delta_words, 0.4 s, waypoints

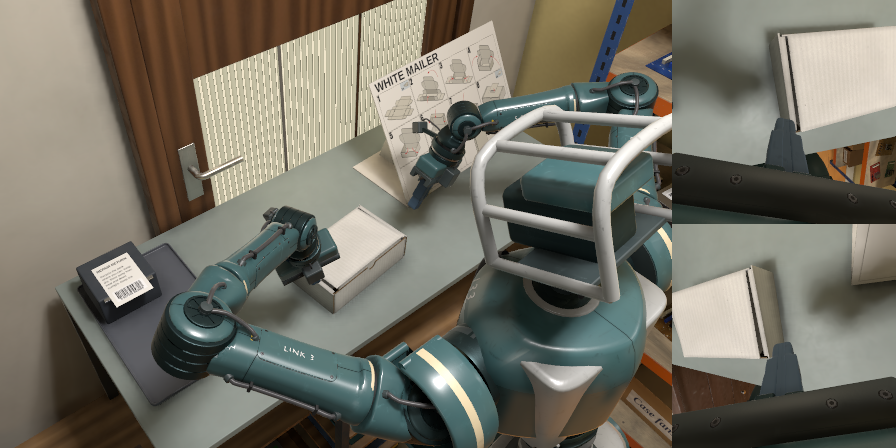R 172 945 987, -38 92 -13, 60 35 71, 0. L -36 944 781, 13 94 30, 89 -24 38, 0. Base. Camera 1059, 0 72 70, 100 -1 0

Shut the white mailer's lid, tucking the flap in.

R left 15 down 58 near 7 tipright 1 open 1 L left 11 down 59 near 8 tipaway 2 ccw 18 tipright 7 open 1 B500500500
